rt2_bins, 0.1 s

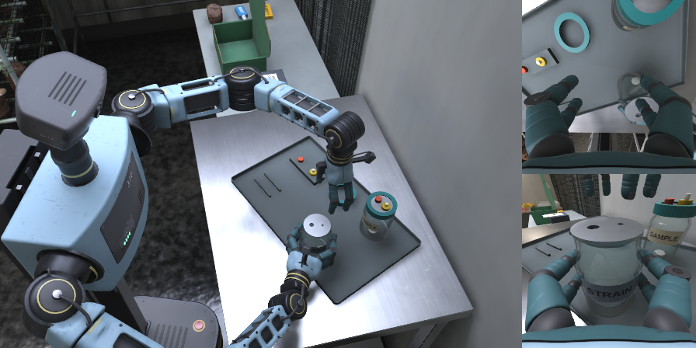R 524 126 64, 24 96 -17, 97 -24 -1, 72, tips 19 -44 131, 19 44 131, -19 44 131, -19 -44 131. L 555 208 152, -1 -1 -100, 36 -93 0, 81, tips 19 49 131, 19 -48 131, -19 -48 131, -19 48 131. Base. Camera 482 -522 1118, -9 62 -78, 99 13 -1

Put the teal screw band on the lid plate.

0 128 128 128 128 128 128 125 128 128 128 128 128 128 128 128 128 128 128 128 134 142 120 129 127 143 65 128 128 128 128 128 128 128 128 128 128 128 128 128 128 128
